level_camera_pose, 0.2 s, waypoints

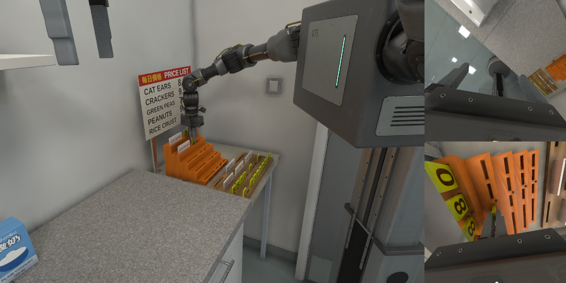R -110 474 1193, 0 100 0, 89 0 -46, 5. L -169 13 360, 0 100 0, -3 0 100, 110. Base. Camera 1435, -1 38 92, 100 2 0
R472618548500600500589500454005 L458503340500600500497500600110 B500500500

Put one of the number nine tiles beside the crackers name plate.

R473620548500600500589500454000
